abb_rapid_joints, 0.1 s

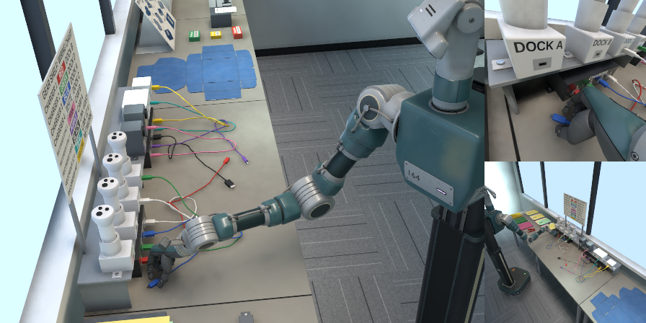R joints 16 22 5 75 -13 -62 87, 591 -449 15, 42 6 -91, 14 -99 0, 15, tips 15 26 125, 15 68 126, 6 44 74, -10 40 66, -21 39 59. Torso joints 734. Base. Camera 995 636 1168, -45 -69 -57, -82 57 -5
MoveAbsJ [15.8,21.6,5.4,75.1,-12.8,-62.3,87.3], vmax, fine, tool0;
g_MoveTo 14.9;
Set_thumb [15.3,25.9,124.7];
Set_index [15.2,67.9,126.1];
Set_middle [6.1,43.8,73.8];
Set_ring [-10.0,40.3,66.2];
Set_little [-21.4,38.9,59.4];
Set_torso [733.7];
Set_base [0.0,0.0,0.0];

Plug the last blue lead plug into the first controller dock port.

MoveAbsJ [16.1,21.5,5.3,74.4,-12.9,-61.9,87.5], vmax, fine, tool0;
g_MoveTo 15.2;
Set_thumb [15.4,25.9,124.7];
Set_index [15.6,67.6,126.1];
Set_middle [5.7,43.1,74.2];
Set_ring [-10.2,40.6,66.2];
Set_little [-20.9,38.9,59.8];
Set_base [-0.1,0.0,0.0];
